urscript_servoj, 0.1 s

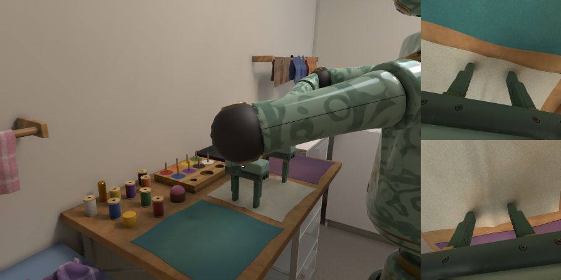R joints 95 11 -108 96 -120 86 -28, 426 -5 875, 0 0 -100, 100 -1 0, 55. L joints 82 47 -93 114 -136 97 128, 424 193 874, 1 0 -100, 100 -2 1, 55. Torso joints 321. Base. Camera 83 809 1238, 58 -77 -26, -80 -60 -1
servoj([1.6504, 0.1962, -1.8806, 1.6815, -2.1014, 1.4996, -0.4865]) # right
rq_move(128) # right
servoj([1.4284, 0.8120, -1.6242, 1.9905, -2.3730, 1.6991, 2.2392]) # left
rq_move(126) # left
set_torso([0.321])
set_base([0.000, 0.000, 0.0000])

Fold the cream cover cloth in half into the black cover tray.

servoj([1.6558, 0.2003, -1.8788, 1.7068, -2.1044, 1.5052, -0.4684]) # right
servoj([1.4347, 0.8085, -1.6210, 1.9850, -2.3612, 1.7093, 2.2295]) # left
